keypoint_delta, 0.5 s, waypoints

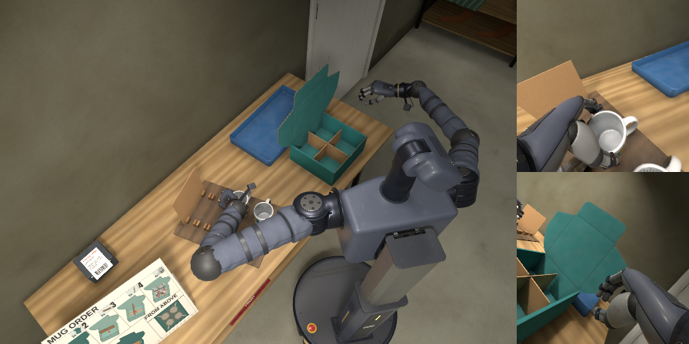R 406 1235 1164, -55 82 16, -79 -57 23, 17, tips 15 31 125, 24 63 125, 6 63 125, -10 40 66, -21 39 60. L -158 1331 728, 27 92 29, 74 -1 -67, 75, tips 14 -1 125, 24 -90 125, 6 -91 125, -10 -40 60, -21 -40 55. Base. Camera 1451, -5 84 54, 100 6 0

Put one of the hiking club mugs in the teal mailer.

R500500500496498501503503499t500499500i500500500m500500500r500500499l500500500 L532408579495496462537512462t502475499i499513500m500512499r500498496l500498496 B500500500
